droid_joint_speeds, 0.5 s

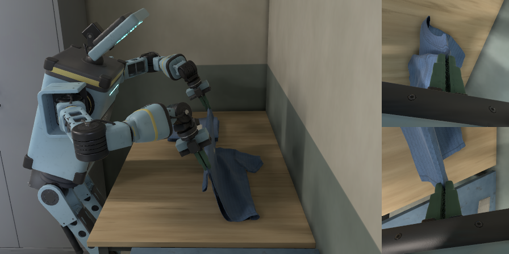R joints 110 68 -88 114 72 -74 -40, 521 -350 223, 43 0 -90, 90 -3 43, 3. L joints 113 62 -91 116 70 -75 -34, 528 299 227, 45 -1 -89, 89 -2 45, 3. Torso joints 458. Base. Camera 529 -1630 831, -4 94 -34, 100 3 -3

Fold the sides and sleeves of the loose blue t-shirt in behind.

[-0.05, 0.14, -0.15, 0.23, -0.12, 0.11, 0.14, 0.99, -0.06, 0.12, -0.14, 0.24, -0.13, 0.07, 0.16, 0.98, 0.000, 0.000, 0.000, 0.000]
